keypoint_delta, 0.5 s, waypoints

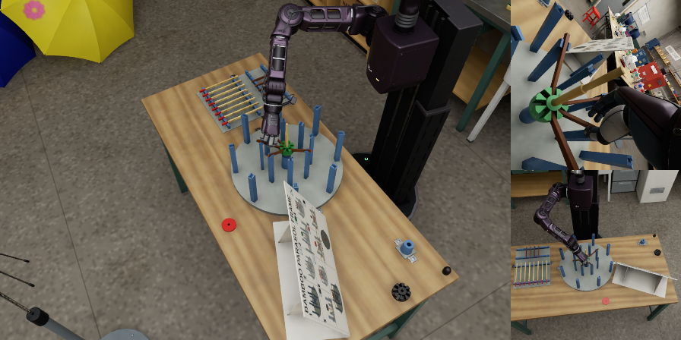R -11 1149 957, -24 97 -1, 5 0 -100, 15, tips 13 26 104, 20 54 106, 5 53 105, -8 34 55, -18 33 50. Base. Camera 1310, -5 81 59, 100 6 0

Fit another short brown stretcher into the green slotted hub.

R510450580486497498492497489t500500500i500500500m500500500r500500500l500500500 B500500500
